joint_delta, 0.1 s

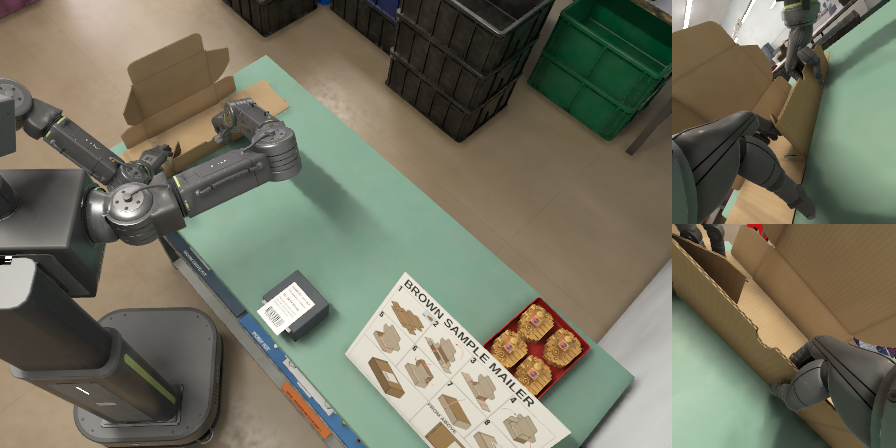R joints 87 65 -117 94 99 -28 -21, 514 -307 826, -4 -4 -100, 75 66 -6, 0, tips 14 32 103, 17 41 102, 5 42 103, -10 40 100, -23 43 92. L joints 88 -13 -125 103 28 -80 124, 401 -156 839, 26 -7 -96, -93 25 -27, 81, tips 13 11 103, 17 -88 105, 3 -89 105, -11 -90 102, -24 -88 86. Torso joints 712. Base. Camera -458 -537 2084, 48 -5 -88, -4 -100 4

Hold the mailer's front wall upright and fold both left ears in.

R491492493488513506484500t506538475i500484491m499492496r500499500l500500500 L515424499421579496525499t500500500i501497499m499500500r500499500l500500500 T497 B500500500
